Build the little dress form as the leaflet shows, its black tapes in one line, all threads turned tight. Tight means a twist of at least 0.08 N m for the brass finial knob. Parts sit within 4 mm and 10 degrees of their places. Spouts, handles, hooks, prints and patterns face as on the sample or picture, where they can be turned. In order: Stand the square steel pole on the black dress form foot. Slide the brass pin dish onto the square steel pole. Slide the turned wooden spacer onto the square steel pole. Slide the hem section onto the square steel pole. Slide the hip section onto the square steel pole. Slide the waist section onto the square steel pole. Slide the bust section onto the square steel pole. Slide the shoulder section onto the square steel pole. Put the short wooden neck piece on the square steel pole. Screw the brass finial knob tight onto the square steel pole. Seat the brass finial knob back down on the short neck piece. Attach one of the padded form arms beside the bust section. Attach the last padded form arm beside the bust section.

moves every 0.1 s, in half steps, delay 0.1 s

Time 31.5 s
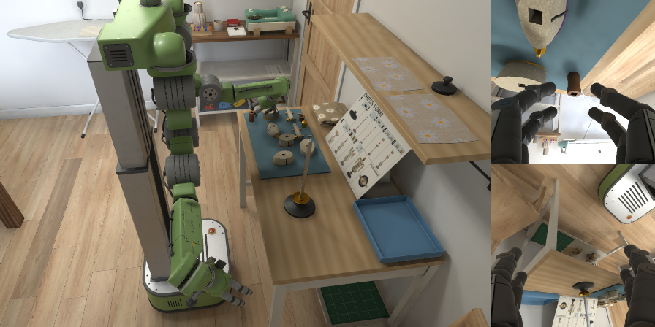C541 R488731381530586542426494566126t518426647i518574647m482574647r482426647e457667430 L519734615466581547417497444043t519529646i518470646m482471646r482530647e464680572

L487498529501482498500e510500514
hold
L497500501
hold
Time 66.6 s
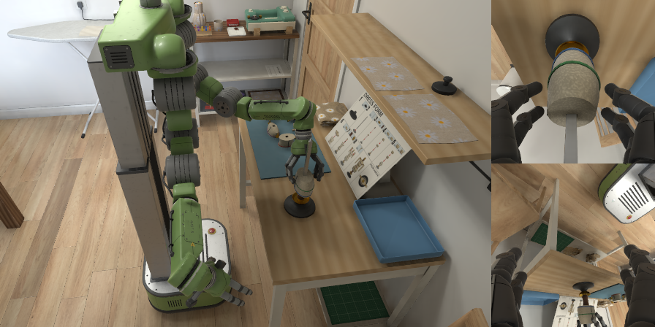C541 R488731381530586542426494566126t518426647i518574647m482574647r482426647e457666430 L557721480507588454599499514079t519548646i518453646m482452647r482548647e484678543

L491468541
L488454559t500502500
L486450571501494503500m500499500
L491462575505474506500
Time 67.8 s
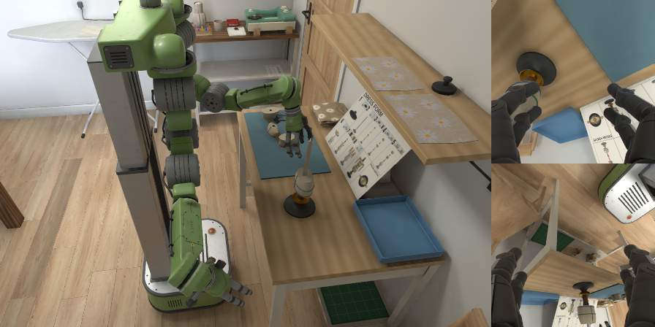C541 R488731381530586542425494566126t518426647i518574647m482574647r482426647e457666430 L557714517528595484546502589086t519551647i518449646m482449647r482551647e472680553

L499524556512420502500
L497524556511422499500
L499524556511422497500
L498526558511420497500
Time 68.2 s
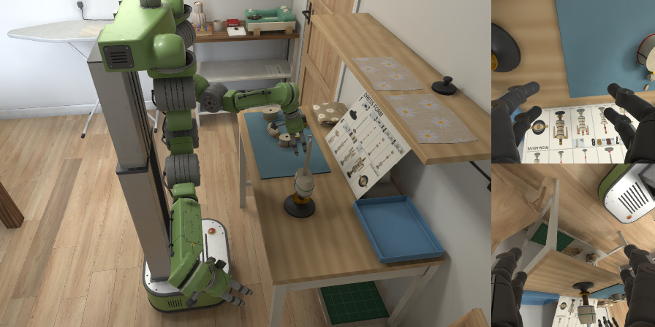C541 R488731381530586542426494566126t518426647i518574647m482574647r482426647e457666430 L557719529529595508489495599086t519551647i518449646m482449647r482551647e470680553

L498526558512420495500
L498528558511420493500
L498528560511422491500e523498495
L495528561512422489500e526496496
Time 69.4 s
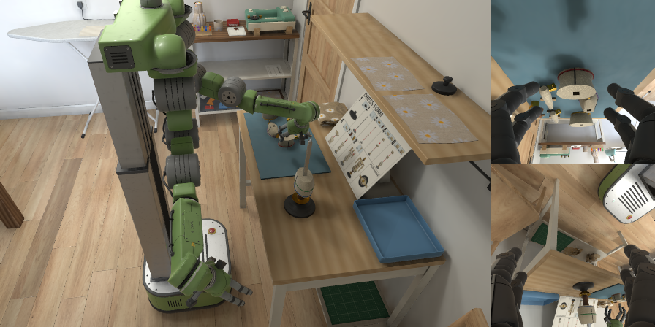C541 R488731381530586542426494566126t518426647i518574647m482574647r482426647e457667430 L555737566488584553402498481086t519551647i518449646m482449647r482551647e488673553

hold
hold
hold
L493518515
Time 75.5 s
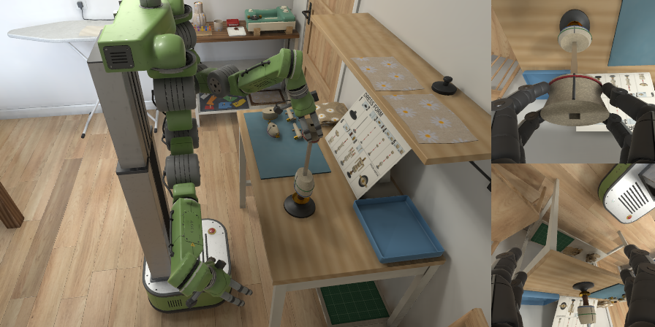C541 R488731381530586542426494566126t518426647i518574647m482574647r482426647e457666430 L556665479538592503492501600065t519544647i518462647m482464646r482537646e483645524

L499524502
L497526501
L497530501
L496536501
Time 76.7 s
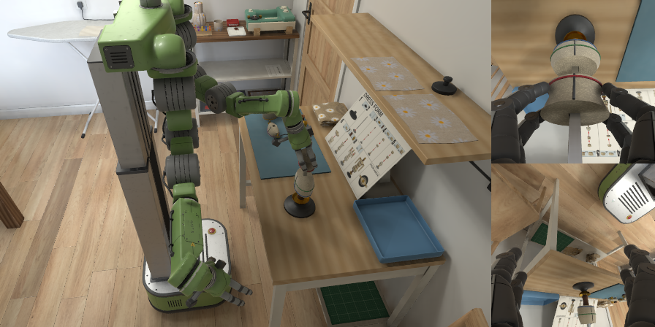C541 R488731381530586542426494566126t518426647i518574647m482574647r482426647e457666431 L556700479538593502493500600065t519544647i518462647m482464646r482537646e479664527

L497552503t499493499i501512498m501506500r501491499
L497536503
L497518501
hold
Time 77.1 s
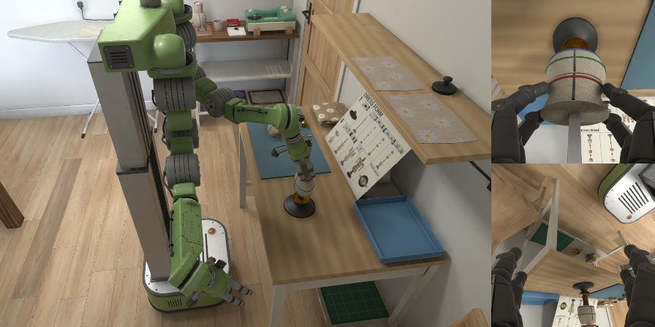C541 R488731381530586542426494566126t518426647i518574647m482574647r482426647e457666431 L556710479538592502493500600065t519544647i518462647m482464646r482537646e478670529

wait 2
Lt500497500i500506499m500503500r500496500
Lt501500500i500500501m500500501r500499500
Lt500501500i500499500m500499500r500501500
Lt500502500i500499500m500498500r500502500
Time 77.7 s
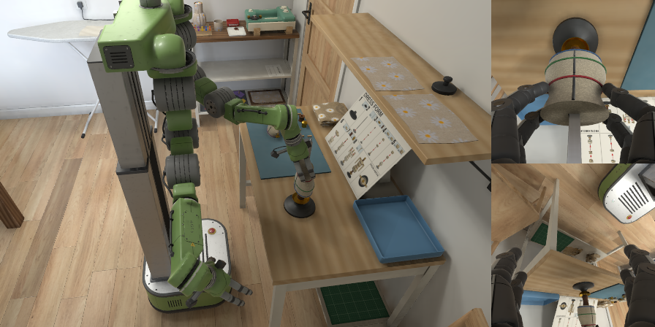C541 R488731381530586542426494566126t518426647i518574647m482574647r482426647e457666430 L557710479538592502493501600067t519545646i518461647m482463647r482538646e477670529

Lt499502500i500498500r500503500
Lt500503500i500497500m500497500r500503500
Lt500508500i500489500m500488500r500511500
Lt500511500i500486500m500484500r500515500
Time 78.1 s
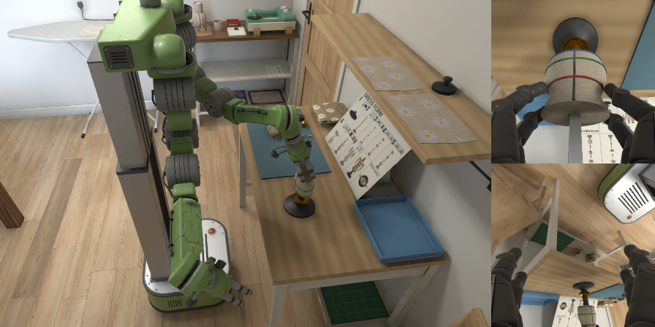C541 R488731381530586542426494566126t518426647i518574647m482574647r482426647e457666430 L556710479538592502493501600073t519548646i518458647m482461647r482541646e477670529

Lt500508500
Lt500502500r500507500
hold
hold
hold
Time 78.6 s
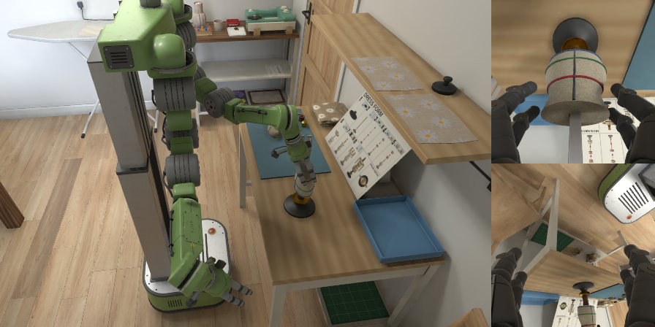C541 R488731381530586542426494566126t518426647i518574647m482574647r482426647e457666431 L557710479538592502493501600093t519555647i518445647m482446647r482555647e477670529

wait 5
L487490502
L466476500e485504502
L446460500t500493500i500504500m500504500r500495500e474506502
L429450499500498500500
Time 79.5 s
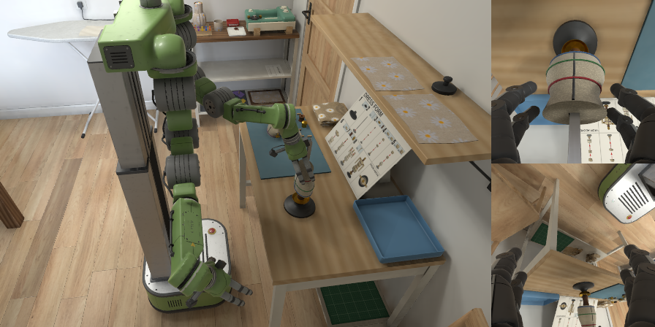C541 R488731381530586542426494566126t518426647i518574647m482574647r482426647e457666430 L554708479538592502493501600093t519555647i518445647m482446647r482555647e476670529

L430452522498488499500i500504500
L443466560496472501500i500504500m500504500r500496500
L461482597496456501500
L473496619496444501500t500502500i500500499m500500499r500499500
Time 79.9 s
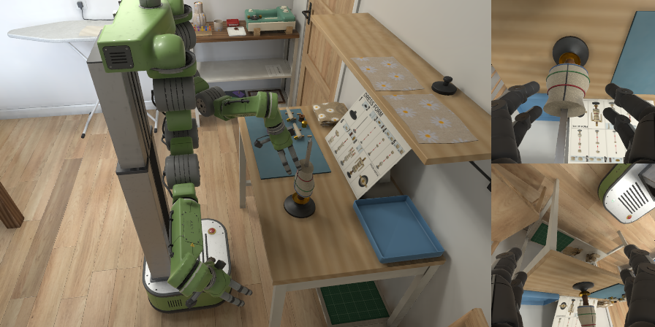C541 R488731381530586542425494566126t518426647i518574647m482574647r482426647e457666430 L541699483539592504484503599082t519549647i518449647m482450647r482550647e468671534

L482506631494436500500t500495500i500512500m500511500r500488500
L490512633494430500500t500501500i500501500m500501500r500499500
L497516631496426501500t500495500i500509500m500509500r500492500
L503522631497422501500t500501500i500496500m500496500r500505500
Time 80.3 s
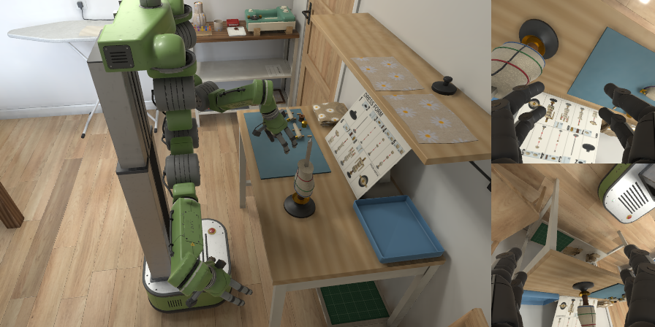C541 R488731381530586542425494566126t518426647i518574647m482574647r482426647e457666430 L537700509535593515444508582074t519547647i518456647m482456647r482543647e461673546

L507530630497422501500t500501500i500496500e502498534
L512534629497422501500e507504532
L514536630498420499500
L514538628498420499500
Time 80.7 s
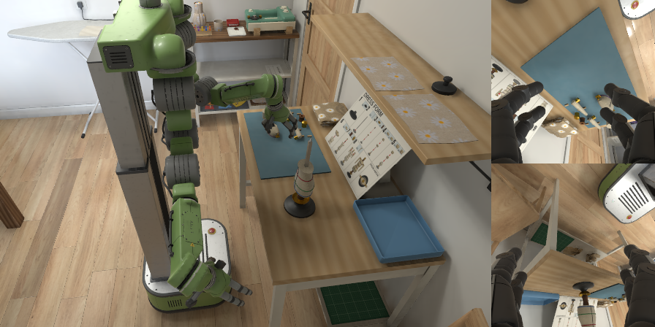C541 R488731381530586542426494566126t518426647i518574647m482574647r482426647e457666430 L538706536521594528409509540078t519548647i518453647m482453647r482547647e461672554

L512540628496420499500
L512538628496420499500
L510538629496420499500
L510536629496420499500
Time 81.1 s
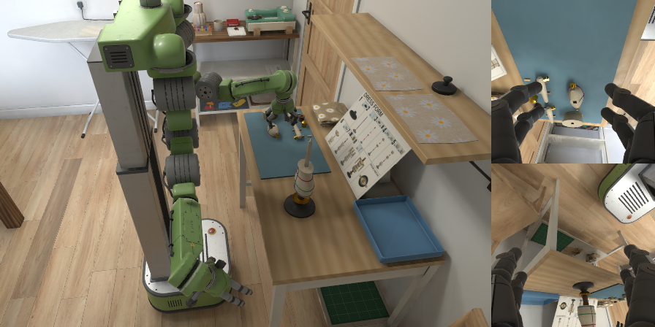C541 R488731381530586542426494566126t518426647i518574647m482574647r482426647e457666430 L541714563503595532402509482079t519548647i518452647m482453647r482547647e466671560

L507534630496418499500
L505532631496418499500e547490550
L503532631497420497500e549490557
L501530630497420497500e550486566
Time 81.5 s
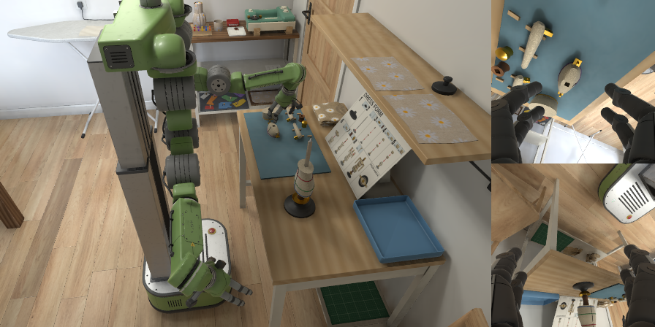C541 R488731381530586542426494566126t518426647i518574647m482574647r482426647e457666430 L543722590485596525429507430079t519548647i518452647m482453647r482547647e475668569

L499528630496418499500e550478574
L495528628494420498500
L495524624494422498500
L492520613495428496500
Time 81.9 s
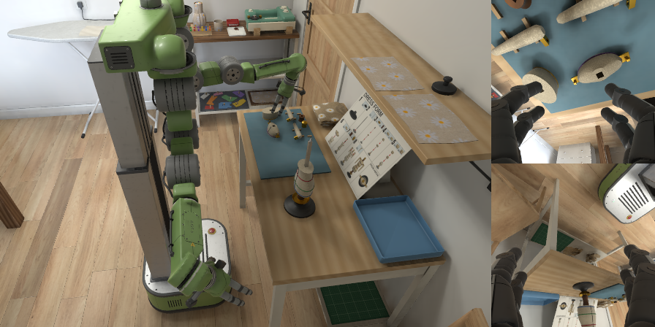C541 R488731381530586542426494566126t518426647i518574647m482574647r482426647e457667430 L542728616474596509480504402079t519548647i518452647m482453647r482547647e486664585

L492514594497438497500
L491510568497454497500
L495504542499472496500
L497500518501488496500
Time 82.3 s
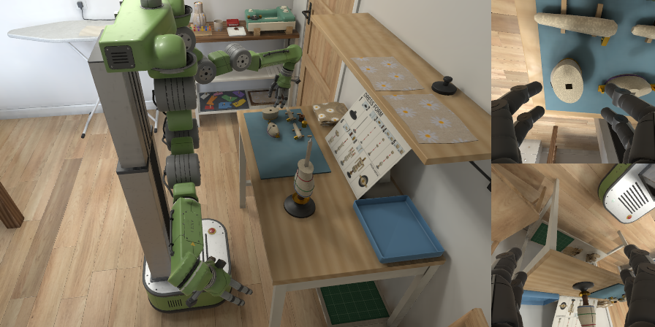C541 R488731381530586542426494566126t518426647i518574647m482574647r482426647e457667430 L541732635474596493525500403079t519548647i518452647m482453647r482547647e492657600

Le496540501
hold
L498500499500500500500
hold
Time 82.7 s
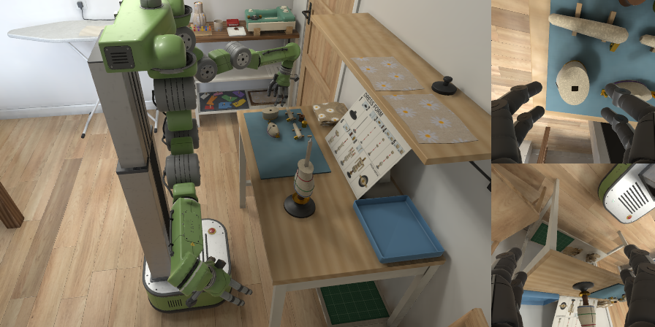C541 R488731381530586542426494566126t518426647i518574647m482574647r482426647e457667430 L541732638476597492531500405079t519548647i518452647m482453647r482547647e492657602

hold
L488520498e492520498
L478542495
L473562492
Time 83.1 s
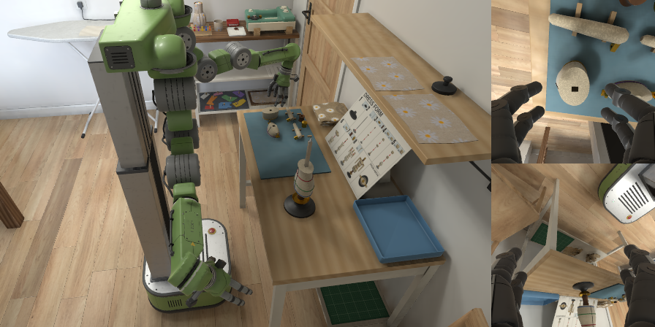C541 R488731381530586542426494566126t518426647i518574647m482574647r482426647e457667430 L540734638476597492531500405079t519548647i518452647m482453647r482547647e491658602

L479564493
L482558497
L488540498
L494520498
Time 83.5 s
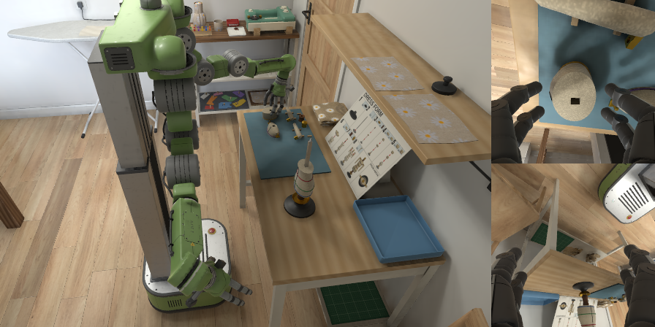C541 R488731381530586542426494566126t518426647i518574647m482574647r482426647e457667430 L536747636475597492531500405079t519548647i518452647m482453647r482547647e489666601

L496506499
Le496528499
Lt500496500i500503500m500502500r500498500e496530499
Lt500491500i500508500m500508500r500492500e498524499
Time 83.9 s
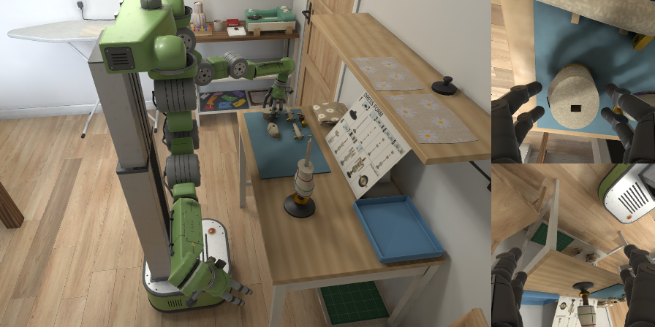C541 R488731381530586542426494566126t518426647i518574647m482574647r482426647e457667430 L535749636475597492531500405079t519548647i518452647m482453647r482547647e488668601

Lt500488500i500512500m500512500r500488500
Lt500489500i500512500m500512500r500488500
Lt500489500i500512500m500512500r500488500
Lt500499500i500500499m500512500r500488500
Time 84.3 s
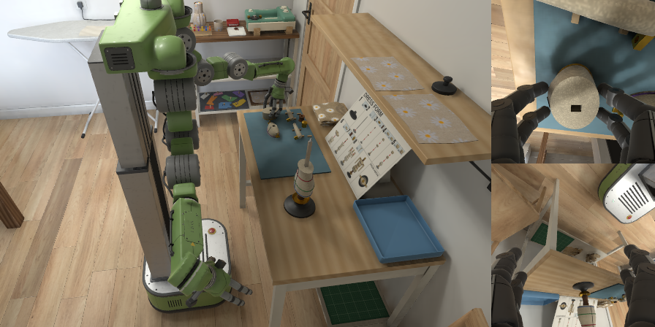C541 R488731381530586542426494566126t518426647i518574647m482574647r482426647e457667430 L535749636475597492531500405059t519537647i518462647m482462647r482538647e488668600

Lt500498499i500505499m500503499r500496499
Lt500494498i500512498m500509498r500491498
L497498501t500490498i500517498m500513497r500487497
L497490501
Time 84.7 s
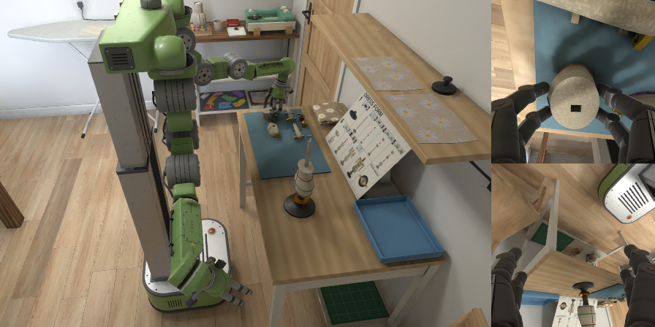C541 R488731381530586542426494566126t518426647i518574647m482574647r482426647e457667430 L535749636475597492531500405057t519536646i518462646m482465647r482536647e488668600

L497478501i500515497
L498462499i500513498
L498450499
L498444499
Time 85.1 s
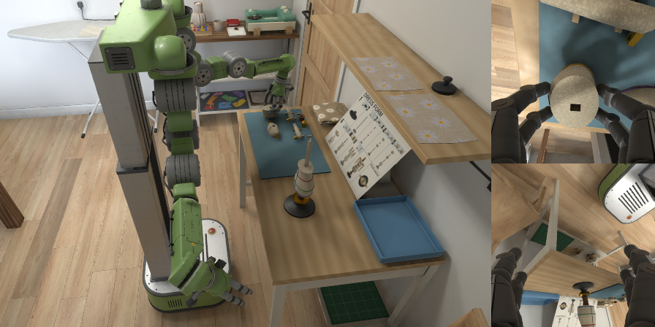C541 R488731381530586542426494566126t518426647i518574647m482574647r482426647e457667430 L535744636476597492531500405055t519535646i518464647m482466647r482535647e487666600

L497448501
L497466501
Le501520503
Le501528503
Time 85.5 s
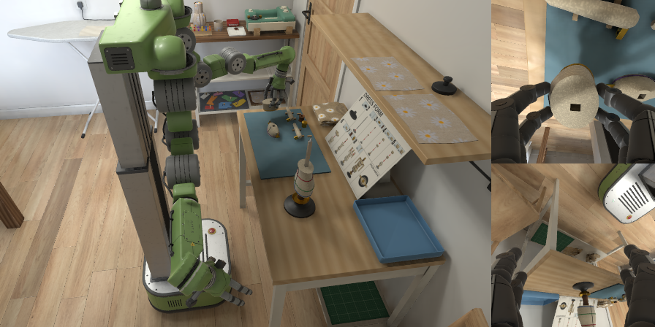C541 R488731381530586542426494566126t518426647i518574647m482574647r482426647e457667430 L535735636476597492531500405055t519535646i518464647m482466647r482535647e486662599

Le501524503
Le501520503
hold
L499498497
L505492485498512499500
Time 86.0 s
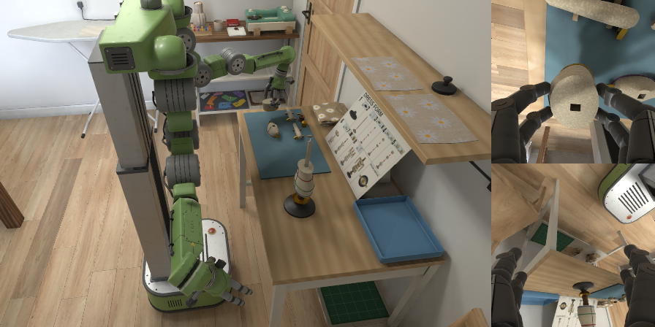C541 R488731381530586542426494566126t518426647i518574647m482574647r482426647e457667430 L535735636475597492531500405055t519535646i518464647m482466647r482535647e487663600

L512484468494528498500
L521474448492548498500
L528466431491564495500
L530460419489574494500
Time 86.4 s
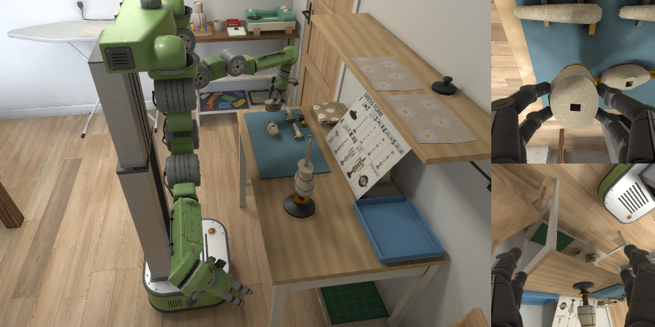C541 R488731381530586542426494566126t518426647i518574647m482574647r482426647e457667430 L539731628475597495506496400055t519535646i518464647m482466647r482535647e487662596

L529456415489578494500
L529456413489578494500
L529456413487578494500
L529456413487578494500
